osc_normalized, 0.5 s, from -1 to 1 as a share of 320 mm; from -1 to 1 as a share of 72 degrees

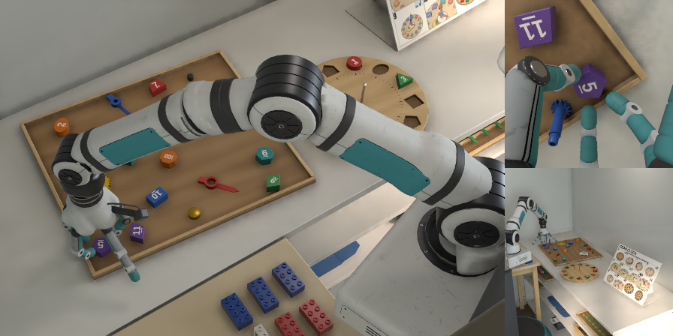R 626 325 42, 0 -1 -100, 45 89 -1, 37, tips 0 -26 147, 113 -36 129, 16 21 147, -16 21 147, -109 -35 133. Base. Camera -101 772 1316, 38 -48 -79, -77 -64 2

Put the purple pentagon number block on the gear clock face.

[-0.001, -0.001, -0.038, 0.000, 0.000, 0.000, 0.57, 0.000, 0.008, 0.000, 0.000, 0.000, 0.000, -0.003, -0.004, 0.000, 0.002, -0.006, 0.000, 0.000, 0.000, 0.000, 0.000, 0.000, 0.000]
